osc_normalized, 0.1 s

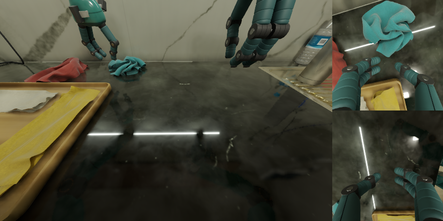R 418 -133 992, 1 -1 -100, -100 -1 -1, 30, tips 0 -24 145, 12 23 146, -12 23 146. L 611 207 937, 19 -3 -98, -29 -96 -3, 31, tips 0 24 145, 12 -24 146, -12 -24 146. Base. Head 0 42. Camera 192 0 1052, 74 0 -67, 0 -100 0

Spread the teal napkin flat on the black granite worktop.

[0.000, 0.000, 0.000, 0.000, 0.000, 0.000, 0.52, 0.000, 0.000, 0.000, 0.000, 0.000, 0.000, 0.000, 0.000, 0.000, 0.011, 0.000, -0.009, 0.000, 0.004, 0.046, 0.64, 0.000, -0.039, -0.014, 0.000, 0.022, -0.007, 0.000, 0.022, -0.007, 0.000, 0.000, 0.000, 0.000, 0.000]
